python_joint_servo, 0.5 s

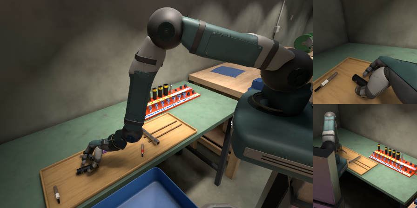R joints -25 65 101 -40 57, 614 302 32, 20 65 -73, 96 -29 0, 22, tips 15 21 124, 15 73 125, 6 44 74. Torso joints 758. Base. Camera 147 557 554, 44 -75 -49, -87 -49 -3
arm.servo_j([-0.441, 1.136, 1.767, -0.705, 0.993])
arm.gripper.move(0.022)
arm.move_thumb(0.015, 0.021, 0.124)
arm.move_index(0.015, 0.073, 0.125)
arm.move_middle(0.006, 0.044, 0.074)
torso.move(0.758)
base.move(0.000, 0.000, 0.000)

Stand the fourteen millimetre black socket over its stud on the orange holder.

arm.servo_j([-0.440, 1.162, 1.750, -0.716, 0.994])
arm.gripper.move(0.021)
arm.move_thumb(0.015, 0.023, 0.124)
arm.move_index(0.015, 0.071, 0.125)
arm.move_middle(0.006, 0.044, 0.075)
base.move(0.000, 0.000, 0.001)
